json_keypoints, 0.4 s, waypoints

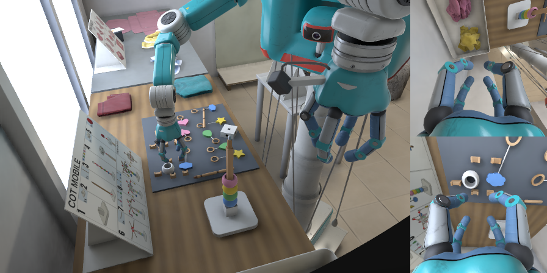R 497 -270 110, 5 7 -100, -26 96 5, 52, tips 0 -33 123, 33 0 123, 0 33 123, -33 0 123. L 604 256 495, 0 0 -100, 0 -100 0, 30, tips 0 22 123, 22 0 123, 0 -22 123, -22 0 123. Base. Camera 946 348 771, -55 -56 -62, -68 73 -6
{"right": {"points": [491.2, -278.2, 229.5, 506.3, -305.1, 108.1, 487.6, -235.3, 111.8], "thumb": [0.0, -33.1, 123.1], "index": [33.1, 0.0, 123.4], "middle": [0.0, 32.7, 122.7], "ring": [-32.9, 0.0, 123.2]}, "left": {"points": [604.6, 255.9, 615.2, 604.4, 230.8, 495.2, 604.4, 280.9, 495.2], "thumb": [0.0, 21.9, 123.4], "index": [21.8, 0.0, 122.8], "middle": [0.0, -21.5, 123.0], "ring": [-21.8, 0.0, 122.8]}, "base": [0.0, 0.0, 0.000]}

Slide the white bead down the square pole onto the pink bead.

{"right": {"points": [500.4, -303.4, 203.1, 510.9, -337.9, 83.2, 490.9, -268.7, 83.1], "index": [33.0, 0.0, 123.5], "middle": [0.0, 32.0, 122.6], "ring": [-32.4, 0.0, 123.2]}, "left": {"points": [604.5, 256.1, 615.1, 604.3, 231.0, 495.1, 604.3, 281.2, 495.1], "index": [22.1, 0.0, 122.8], "middle": [0.0, -22.0, 122.7], "ring": [-22.0, 0.0, 122.8]}}
